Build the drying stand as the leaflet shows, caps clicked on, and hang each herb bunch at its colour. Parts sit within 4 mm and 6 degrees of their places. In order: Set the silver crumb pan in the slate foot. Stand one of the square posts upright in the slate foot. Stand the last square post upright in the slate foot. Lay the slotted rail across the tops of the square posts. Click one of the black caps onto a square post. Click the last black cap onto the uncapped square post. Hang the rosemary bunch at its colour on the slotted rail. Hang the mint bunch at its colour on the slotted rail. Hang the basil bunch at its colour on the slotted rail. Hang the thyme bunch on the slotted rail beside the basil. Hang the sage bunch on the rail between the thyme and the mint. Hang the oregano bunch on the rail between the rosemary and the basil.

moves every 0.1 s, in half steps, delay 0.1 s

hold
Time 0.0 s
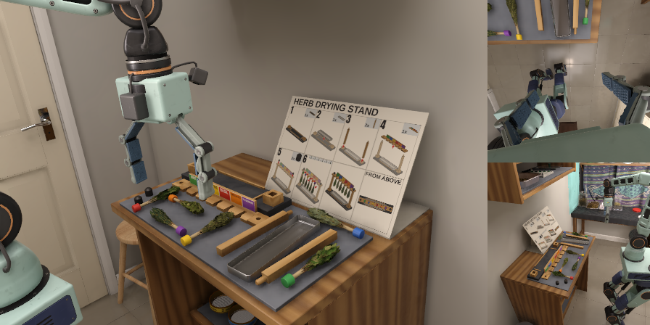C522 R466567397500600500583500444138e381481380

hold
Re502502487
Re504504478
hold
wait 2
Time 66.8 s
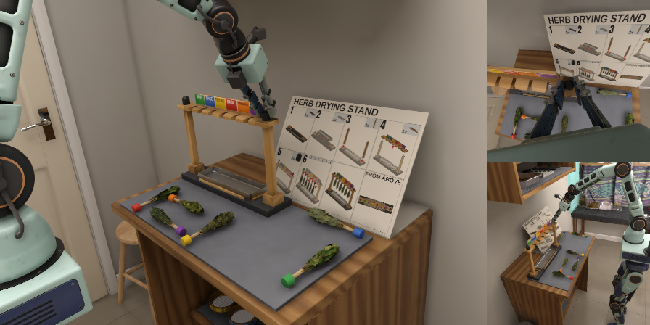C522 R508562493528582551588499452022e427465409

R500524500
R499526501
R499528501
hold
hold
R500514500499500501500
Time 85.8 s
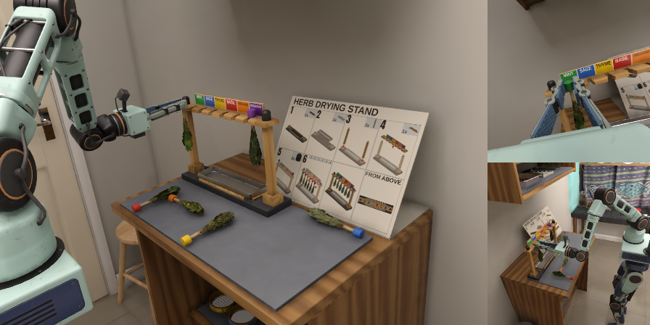C522 R445564543576495565565501424020e408493453

hold
hold
R500500500
R501500501
R504500504
R510500507499500501500
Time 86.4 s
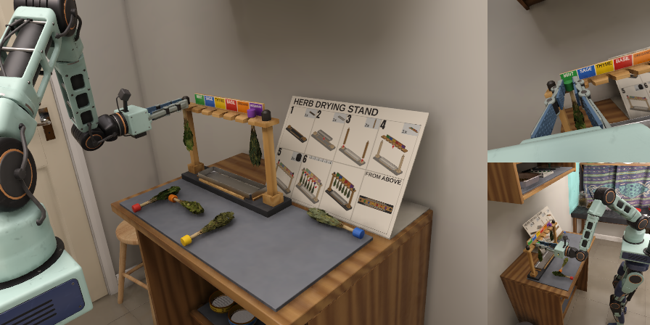C522 R445564543575494566566501425020e408494453

R518500513
R525498520
R528500523
R526500522
R522502518
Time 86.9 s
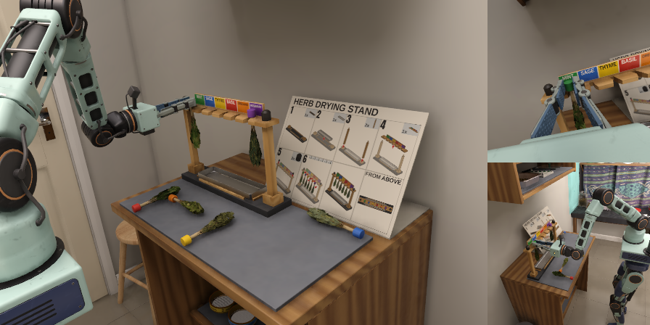C522 R451564548576495565565501424020e411495454

R516502515
R509504508
hold
R500502500
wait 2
R500500500500500500511
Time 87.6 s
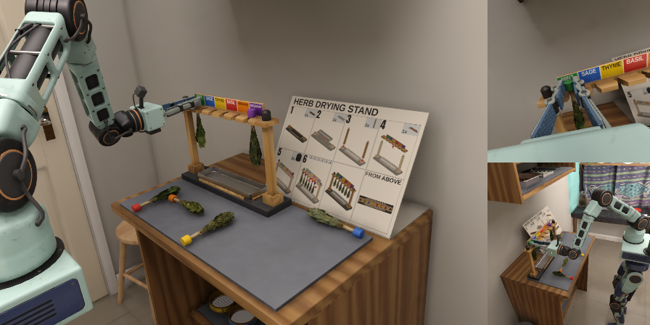C522 R454565551575495565566501425020e412496455

R499500499
R496500496
R487498491499500501500
R475498480496500504500
R465502467492500509503
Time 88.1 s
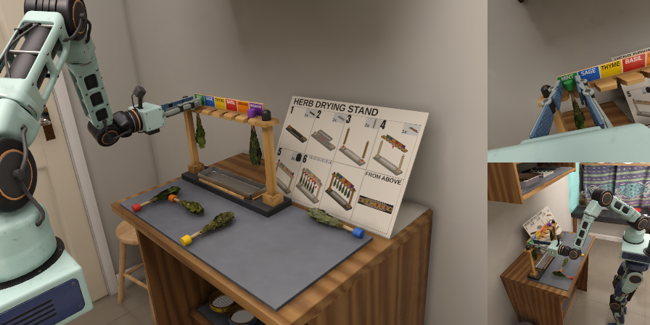C522 R453565550575496566566501425031e412496455

R449508453486500515500
R435516440480500522500
R425526431473500529500
R418538424467502535500
R416550420463502540500e500450441
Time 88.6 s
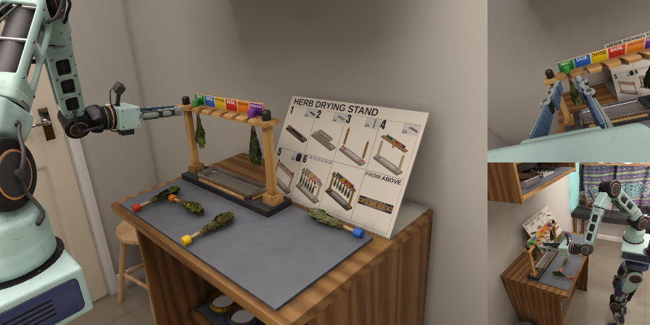C522 R436569534573523564566500425034e408480441

R418560421462500541500
R423568424462500544500
R425576428462500544500
R431584433461500543500
R438590437462500541500
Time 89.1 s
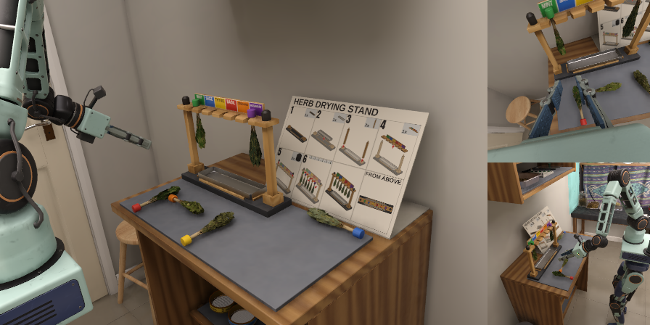C522 R415587513556567548566499425034e410473431

R450590451466500540500
R460588461469500537500
R475576474473498529500
R487556485480498522500
R493536493488500516500
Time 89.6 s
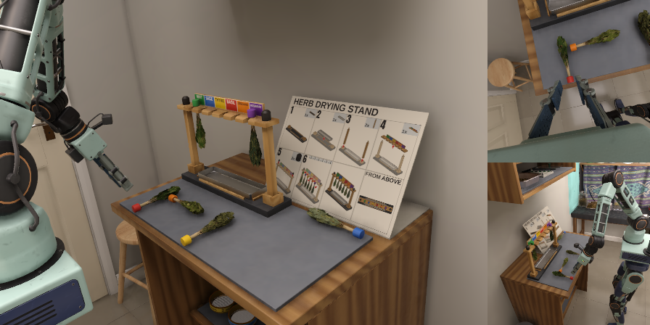C522 R405607502533590527567498426034e417478436

R500520497495500509500
R500510500497500503500
hold
R500500500
hold
